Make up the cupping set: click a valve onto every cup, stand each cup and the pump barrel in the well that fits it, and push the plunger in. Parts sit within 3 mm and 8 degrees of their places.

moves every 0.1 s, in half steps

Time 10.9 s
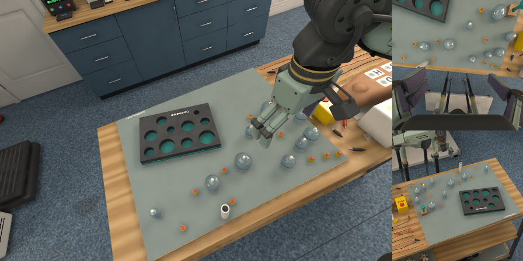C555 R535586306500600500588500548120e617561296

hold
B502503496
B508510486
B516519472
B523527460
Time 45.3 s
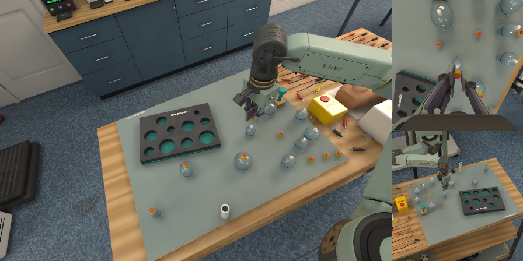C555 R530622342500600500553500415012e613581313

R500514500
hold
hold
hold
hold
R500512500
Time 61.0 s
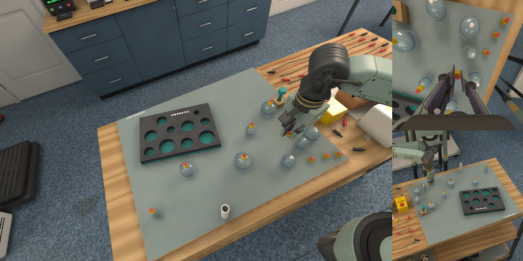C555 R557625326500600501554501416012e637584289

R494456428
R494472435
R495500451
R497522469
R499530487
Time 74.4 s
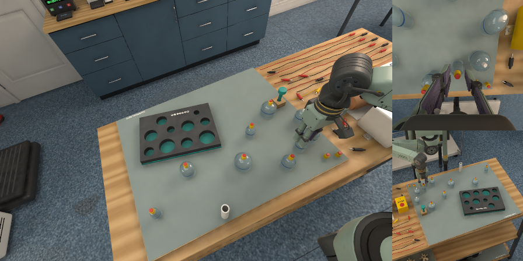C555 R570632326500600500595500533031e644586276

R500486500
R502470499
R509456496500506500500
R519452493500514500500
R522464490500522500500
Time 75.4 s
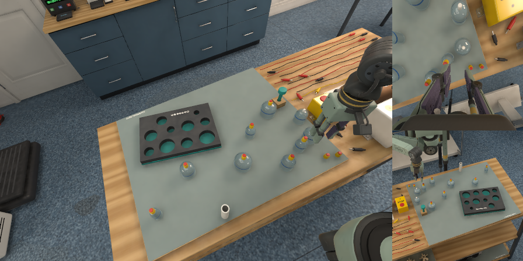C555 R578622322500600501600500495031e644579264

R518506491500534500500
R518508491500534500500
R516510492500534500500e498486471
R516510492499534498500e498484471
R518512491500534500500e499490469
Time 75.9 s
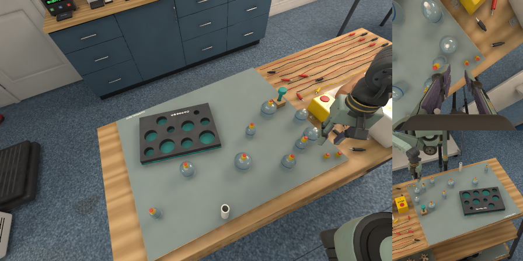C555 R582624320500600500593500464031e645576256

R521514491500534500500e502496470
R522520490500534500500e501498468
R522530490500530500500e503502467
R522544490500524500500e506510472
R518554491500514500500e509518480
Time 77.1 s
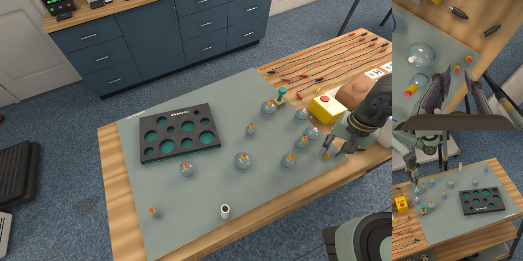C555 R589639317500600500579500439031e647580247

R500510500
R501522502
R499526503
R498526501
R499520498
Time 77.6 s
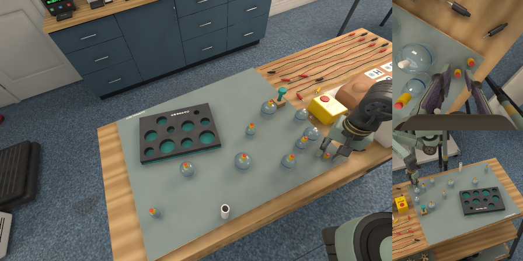C555 R589645317500600500579500439031e647582248

R499514498
hold
hold
R501500502500500500469
hold
R500500500
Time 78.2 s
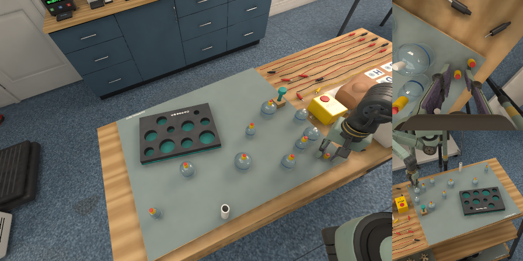C555 R589646317500600500579500439028e648582248

hold
hold
hold
hold
hold
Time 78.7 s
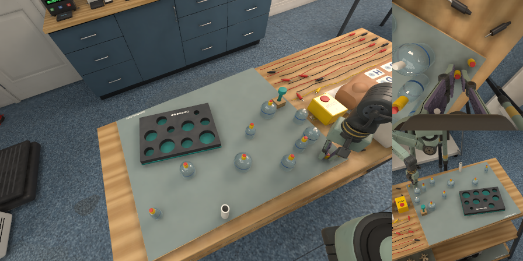C555 R589646317500600500579500439013e648582248

R500496500
R500484500
R499466503
R496438512
R489416524500498500500
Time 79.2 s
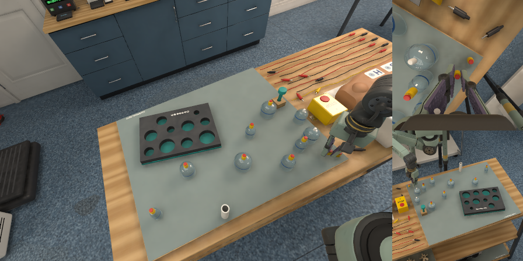C555 R589638318500600500579500439013e647580248

R481412541500492500500e491486556
R477416553498488501500e488490577
R474432560498488501500
R475452557500488500500
R480488546
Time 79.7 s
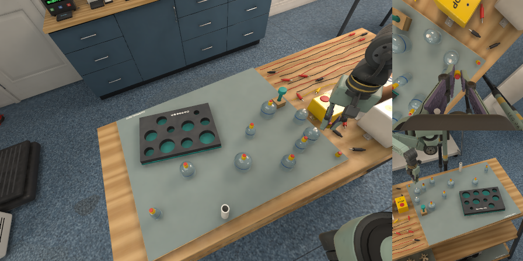C555 R583618331500600500585500447012e642574265

R487520532502496499500
R494532516
R496528505500498500500
R500514500
hold
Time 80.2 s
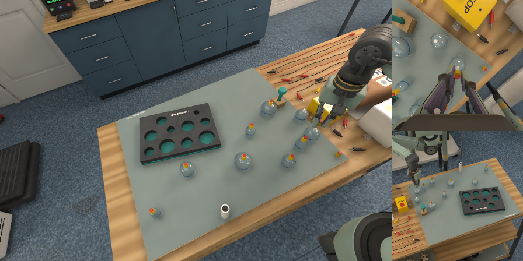C555 R581624335500600500586500449012e642576270

hold
R500500500
hold
hold
R500512500
R501522502
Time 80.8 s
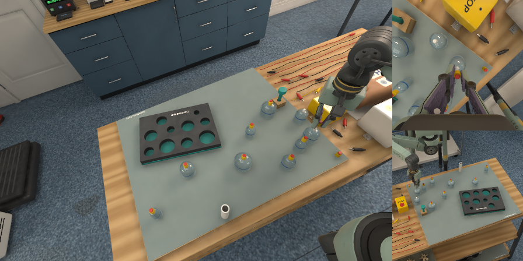C555 R581625335500600500586500449012e642577270

R501526502
R500524500
R500520500
R500516500
R500514500
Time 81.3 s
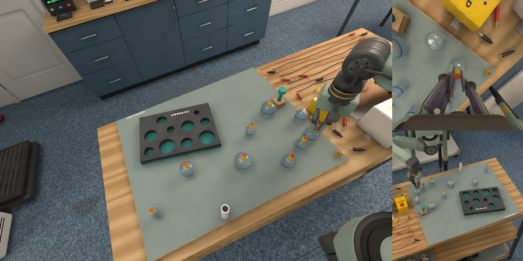C555 R581631335500600500586500449012e643579270

R500514500
R500508500
hold
R500500500
R500494500
R500486500
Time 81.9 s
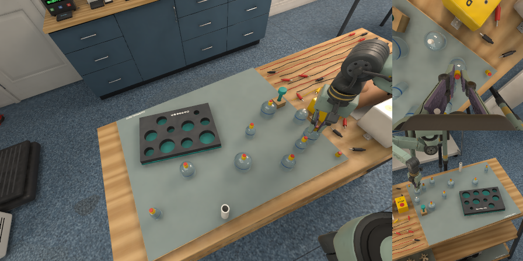C555 R581631335500600500586500449012e643580270

R500484500
R500490500
hold
hold
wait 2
R500508500
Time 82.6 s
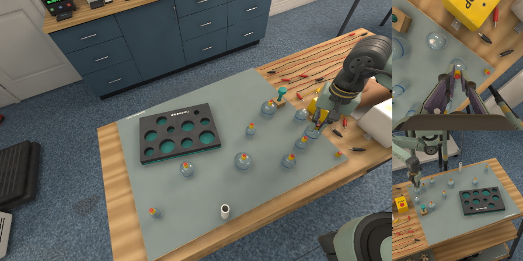C555 R581629335500600500586500449012e643579270

R500514500e501500497
R501514502
R501508502500500500518
R500504500
hold
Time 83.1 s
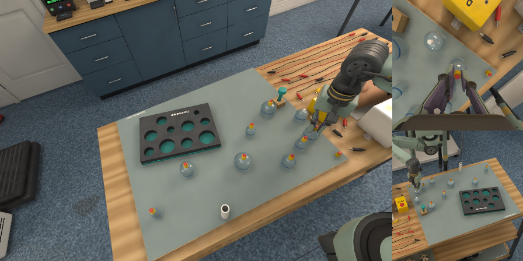C555 R581632336500600500586500449017e643579270

hold
hold
hold
R500498500
R500486500
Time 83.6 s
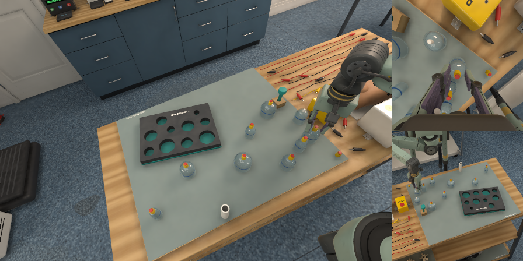C555 R581632336500600500586500449031e643579270

R503470498
R510456489
R519452478
R538470463
R553496449
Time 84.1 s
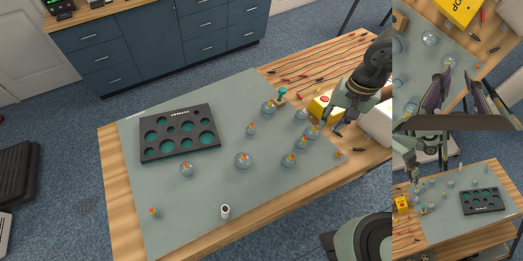C555 R588622329500600500586500449031e644577263

R559526440e526532414
R556548443
R545562455
R526564474
R511552488
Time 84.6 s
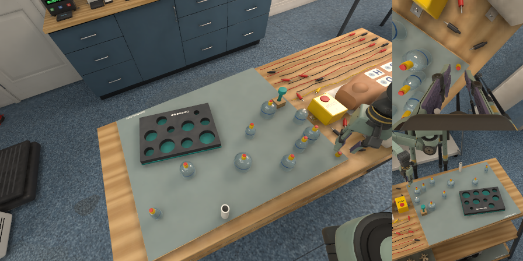C555 R599636318500600500586500449031e649588245

R502532496
R500514500
hold
hold
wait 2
R500510500
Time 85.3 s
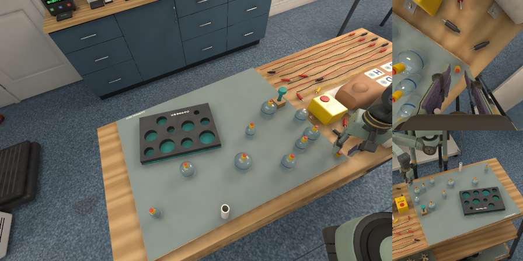C555 R599639318500600500586500449031e650591245

R500520500
R500528500
R500526500
R500520500
R500512500
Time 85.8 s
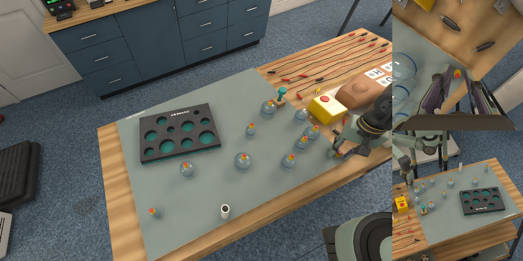C555 R599645318500600500586500449031e651594245

hold
R500502500
R500500500500500500469
R500500500
hold
hold
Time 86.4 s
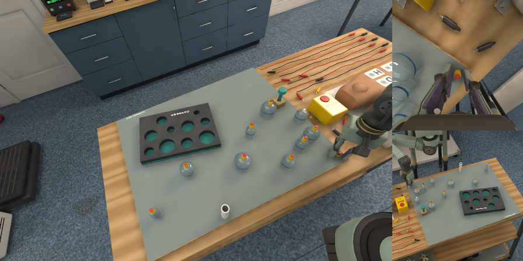C555 R599646318500600500586500449020e651594245

hold
hold
hold
hold
R500498500
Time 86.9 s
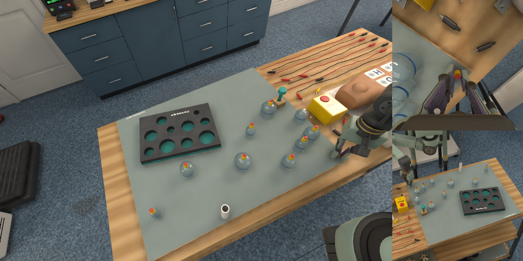C555 R599646318500600500586500449013e651594245

R500486500
R499472503
R494448513e493466514
R486430526
R478428543
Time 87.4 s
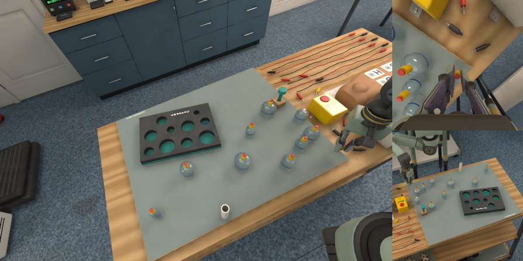C555 R598635321500600500586500449012e649588248

R469434558
R463442569
R461450575
R458460579
R459468581e463468579
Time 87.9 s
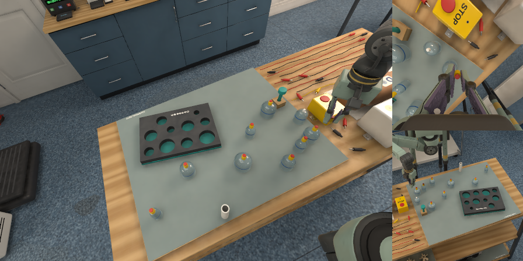C555 R588620339500600499586499449012e642577270

R458478579e461474573
R461492573
R473516553
R482532535
R492534517
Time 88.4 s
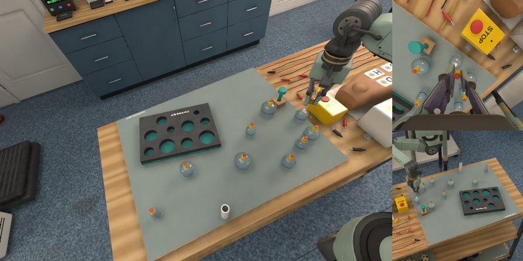C555 R579620355500600499586499449012e634575286

R499526506
R500514500
hold
hold
hold
hold
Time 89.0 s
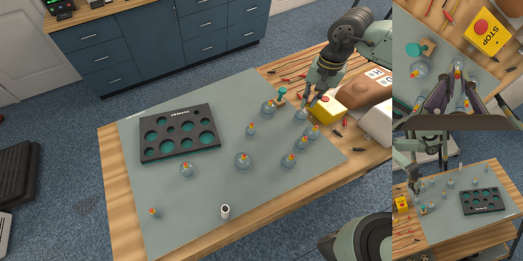C555 R579624356500600500586500449012e635577286

R500510500
R500522500
R500526500
R500522500
R500518500
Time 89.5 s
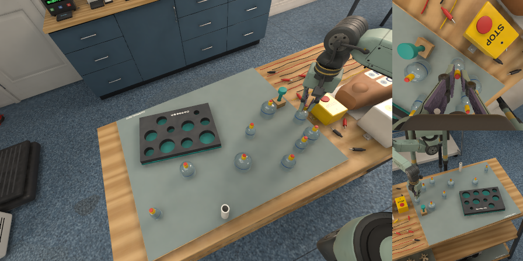C555 R579629356500600500586500449012e636579287

R500516500
R502516499
R500514500
R500508500
R500504500
R500500500
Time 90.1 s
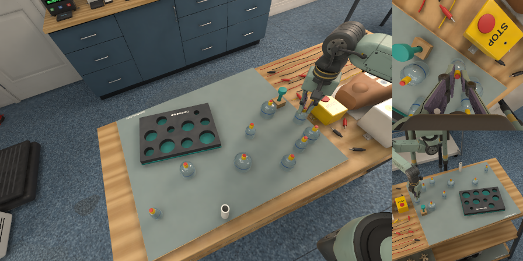C555 R579632356500600500586500449012e636580287

R500494500500500500500
R500486500
R500482500
hold
hold
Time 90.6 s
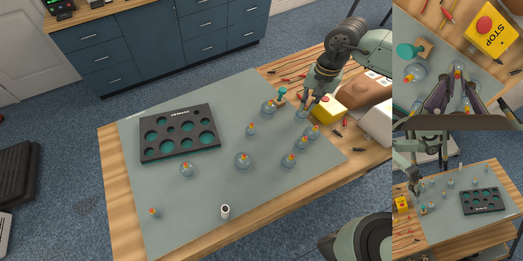C555 R579629356500600500586500449012e636579287

R500500500
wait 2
R498484501
R493466500
R477444501
R459432503
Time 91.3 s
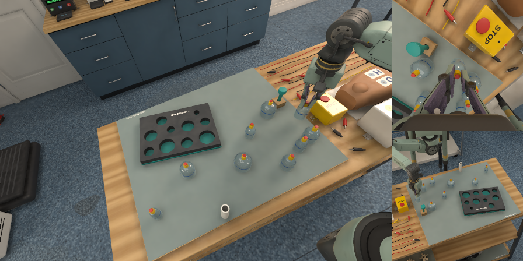C555 R577622356500600500586500449012e634576287

R436434503
R415444505e454482551
R405460504e450492559
R398470504
R396478505
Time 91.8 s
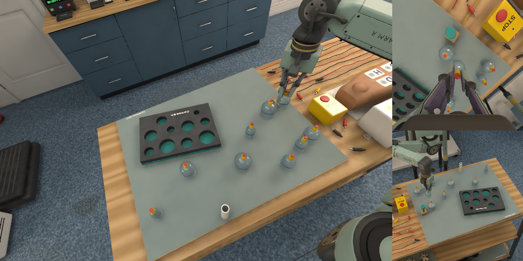C555 R555609357500600500586499449012e621570300

R396484505e437494557
R398492504e436510560
R398496504e432506553
R396498505e424494544
R396498505
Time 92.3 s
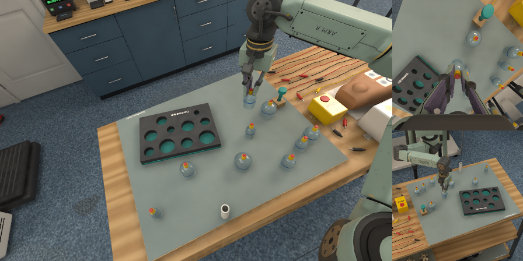C555 R527606359501600499586499449012e602569315

R392502505
R394504506
R393506504
R396506505
R396506505
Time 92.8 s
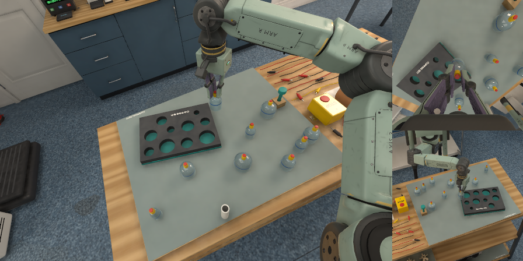C555 R498607360501600499586499449012e577568324

R396508505
R394510506
R394512506
R397514507
R397518507
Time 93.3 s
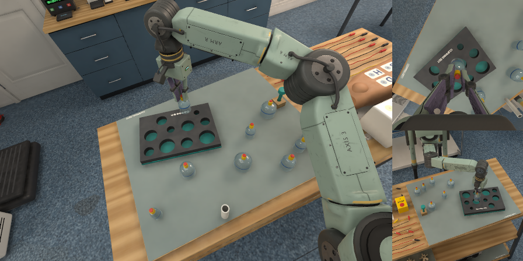C555 R470610361501600499586499449012e549572326

R399526506
R403532505
R419542504
R443548504
R470542505
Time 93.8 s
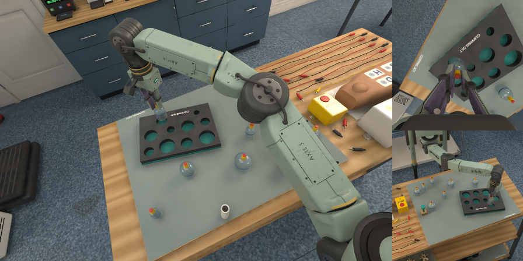C555 R447619362501600499586499449012e524580321

R491530504
R501516502
hold
hold
hold
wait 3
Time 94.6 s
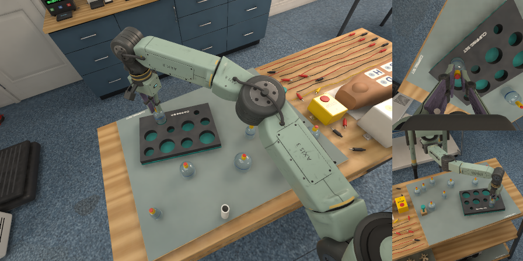C555 R446623363500600500586500449012e524582322

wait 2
R501502502
R500506500
R500508500
R500508500
R500508500
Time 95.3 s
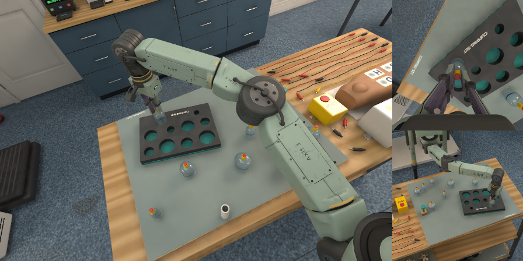C555 R446625363500600500586500449012e524582322

R500508500
hold
hold
hold
R500508500
R500514500
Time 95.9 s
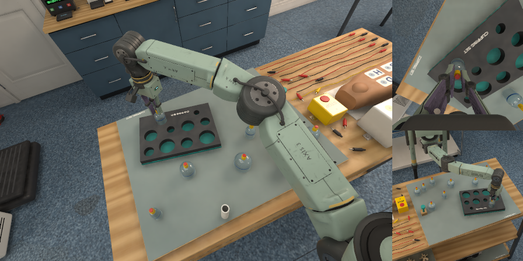C555 R446626363500600500586500449012e525583323

R500516500
R500514500
R500510500
R500506500500500500518
hold
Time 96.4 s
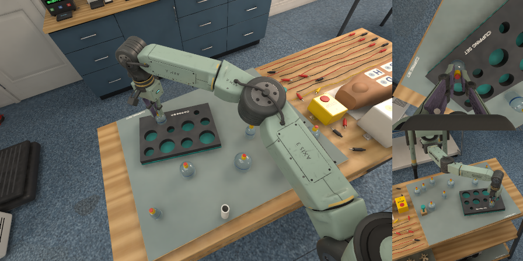C555 R446630363500600500586500449014e526584324

hold
hold
hold
hold
R500498500
R500484500
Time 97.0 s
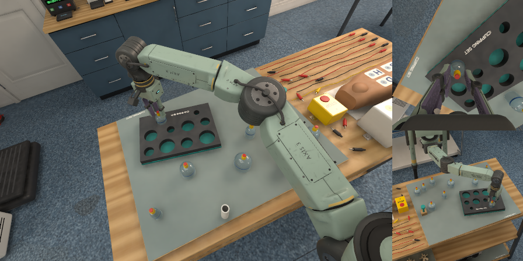C555 R446630363500600500586500449031e526584324

R504466500
R522448500
R542442502
R572456504
R593478504
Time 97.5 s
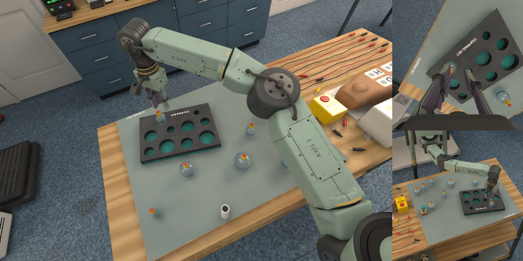C555 R454618363500600500586500449031e534578325

R607490507e615474519
R610490505
R612492504
R610494505
R613494506
